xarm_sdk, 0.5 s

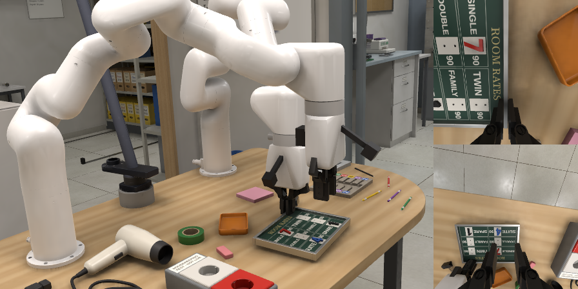R 590 -55 155, 0 0 -100, -1 -100 0, 28. L 445 67 45, 0 -9 -100, -100 2 0, 6. Camera 937 -922 490, -55 79 -25, 83 56 -6
right.set_servo_cartesian([590.5, -55.2, 154.7, 179.9, 0.2, -0.7])
right.set_gripper_position(264)
left.set_servo_cartesian([444.9, 67.3, 45.0, 179.9, -5.1, -90.9])
left.set_gripper_position(62)

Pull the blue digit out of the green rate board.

right.set_servo_cartesian([566.4, -35.9, 135.4, 179.9, 0.1, -0.7])
left.set_servo_cartesian([445.9, 67.0, 109.5, 180.1, -5.3, -91.0])
left.set_gripper_position(0)
